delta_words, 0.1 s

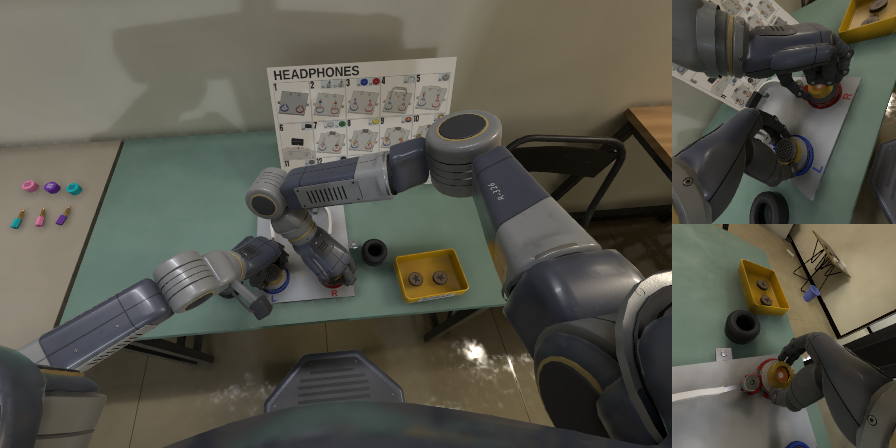R -6 615 243, 0 100 0, 82 0 -57, 45, tips 15 17 125, 24 76 125, 6 77 125, -10 43 56, -22 42 51. L -138 613 231, 0 100 0, -51 0 -86, 36, tips 15 -21 124, 23 -72 125, 6 -72 125, -10 -43 56, -22 -42 51. Base. Head -5 60. Camera 1455, 0 87 50, 100 0 0

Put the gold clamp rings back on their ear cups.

R right 0 open 2t500499500i500501500m500501500r500499504l501498503 L down 2 tipaway 0 close 15t502483496i500508498m500508498r500501500l500500500 E500499
